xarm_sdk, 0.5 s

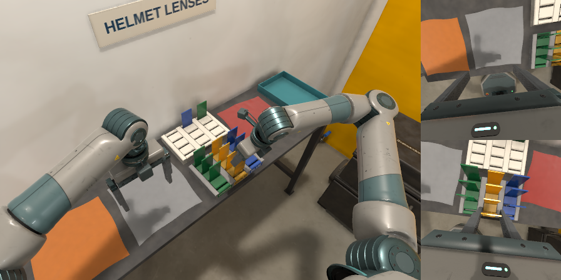R 525 -283 126, 35 0 -94, 0 -100 0, 50. L 577 41 188, 0 0 -100, 0 -100 0, 128. Base. Camera 195 137 829, 50 -42 -76, -64 -77 1
right.set_servo_cartesian([524.8, -282.8, 125.6, 180.0, -20.2, -0.2])
right.set_gripper_position(335)
left.set_servo_cartesian([577.3, 40.9, 188.1, -179.9, 0.1, 0.0])
left.set_gripper_position(850)
base.move(0.0, 0.0, 0.0)

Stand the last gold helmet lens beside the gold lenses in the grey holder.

right.set_servo_cartesian([524.3, -282.7, 118.5, 179.9, -20.2, -0.1])
right.set_gripper_position(310)
left.set_servo_cartesian([577.3, 41.0, 188.0, -179.9, 0.1, 0.0])
base.move(-0.1, 0.0, 0.0)
